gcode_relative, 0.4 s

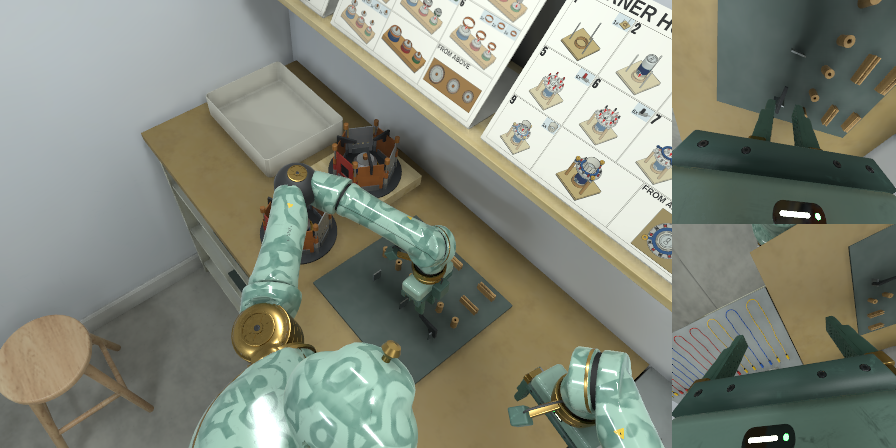R 402 -89 323, 0 0 -100, 0 100 0, 110. L 430 260 118, 2 -9 -100, 95 30 0, 25. Base. Camera 21 -150 1169, 25 53 -81, 90 -45 -1

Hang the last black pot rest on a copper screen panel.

T2 G91 G1 X5.7 Y-26.5 Z-30.4 A1.2 B0.3 C-5.1 S25.0
